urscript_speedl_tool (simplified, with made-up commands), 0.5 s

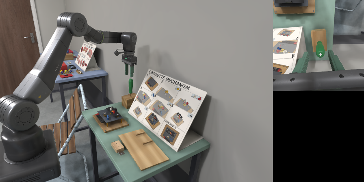R -40 374 1142, 0 100 1, -57 -1 82, 48. Camera 607, 1 40 92, 100 -2 0

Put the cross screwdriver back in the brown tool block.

speedl(in_tool([0.132, -0.040, -0.017, 0.00, 0.00, 0.00]), a=5)
rq_move(144)
